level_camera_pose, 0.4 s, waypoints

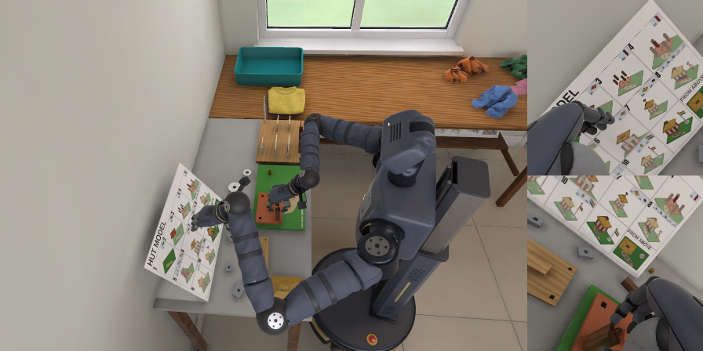R 14 1096 732, -4 100 -1, -99 -4 12, 16, tips 14 25 124, 15 68 126, 6 43 71, -10 41 62, -21 39 56. L -194 944 571, 0 100 0, 94 0 -33, 96, tips 15 12 123, 21 -106 124, 4 -106 125, -13 -107 122, -28 -104 102. Base. Camera 1187, -3 77 64, 100 4 0
R504774433496600499401496512016t500500500i500500500m500500500r500500500l500500500 L452736393500600500594500467096t500500500i500500500m500500500r500500500l500500500 B500500500

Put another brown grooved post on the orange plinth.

R504765440496600499401496512017i500502500m500500503r500500503l500500502
